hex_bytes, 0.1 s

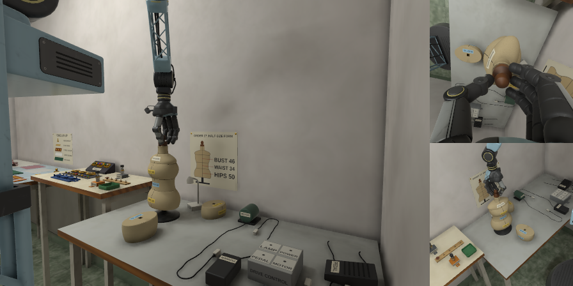R -233 49 1051, 0 100 -1, 35 1 94, 32, tips 0 -27 175, 30 24 177, 0 28 178, -30 21 177. Camera 415, 0 6 100, 100 0 0

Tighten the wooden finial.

7F47E98007FB7F3A4AE33800800800800800800800800800800800800
